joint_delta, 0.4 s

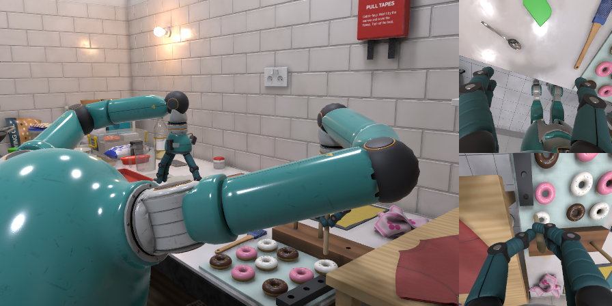R joints 119 96 -73 107 107 -94 -35, 489 -341 918, 4 4 -100, 27 96 5, 0, tips 0 -7 145, 12 3 145, -12 9 147. L joints 131 64 -76 100 -72 97 -24, 509 134 940, 0 0 -100, 0 -100 0, 126, tips 0 75 145, 12 -74 147, -12 -74 147. Torso joints 326. Base. Camera -360 -654 1246, 81 56 -19, 57 -82 -2

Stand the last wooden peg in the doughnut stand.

R503413487338469500421500t500507496i500497499m500492496 L498500500501500499500500 T501
